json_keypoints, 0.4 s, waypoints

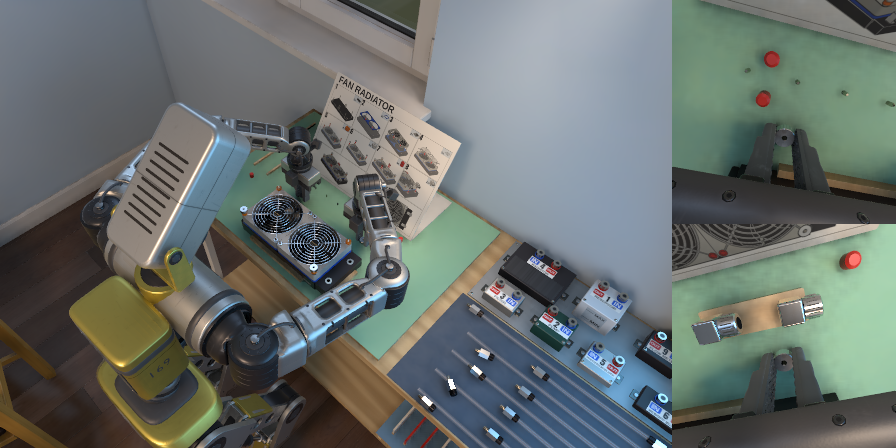R 536 -79 810, 0 0 -100, -4 -100 0, 18. L 542 155 809, 0 0 -100, -4 -100 0, 19. Base. Camera -138 -571 1938, 46 41 -79, 66 -75 0
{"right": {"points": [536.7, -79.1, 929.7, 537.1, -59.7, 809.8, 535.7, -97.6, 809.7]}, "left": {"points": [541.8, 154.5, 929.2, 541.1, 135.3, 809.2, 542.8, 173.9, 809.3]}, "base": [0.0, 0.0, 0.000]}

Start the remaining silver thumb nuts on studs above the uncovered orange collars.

{"right": {"points": [523.7, -78.9, 978.9, 522.6, -68.5, 858.9, 524.1, -88.4, 858.8]}, "left": {"points": [535.5, 158.4, 971.9, 537.2, 148.5, 851.9, 534.0, 168.7, 851.9]}}
